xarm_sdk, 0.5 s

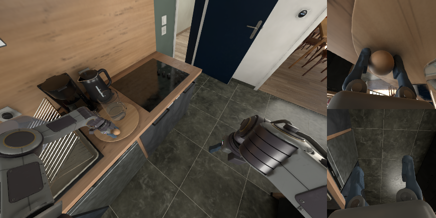R 402 -137 279, 0 0 -100, 0 -100 0, 72. L 393 425 31, 12 -28 -95, 92 40 -1, 39. Base. Camera 229 27 683, 55 22 -80, 36 -93 0
right.set_servo_cartesian([401.8, -136.7, 279.4, -179.9, 0.0, 0.0])
right.set_gripper_position(850)
left.set_servo_cartesian([392.8, 424.8, 30.8, -179.7, 17.9, 113.6])
left.set_gripper_position(457)
base.move(0.0, 0.0, 0.0)

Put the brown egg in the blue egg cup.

left.set_servo_cartesian([392.4, 425.7, 94.4, -179.9, 10.6, 113.6])
left.set_gripper_position(436)
base.move(0.2, -0.1, 0.0)
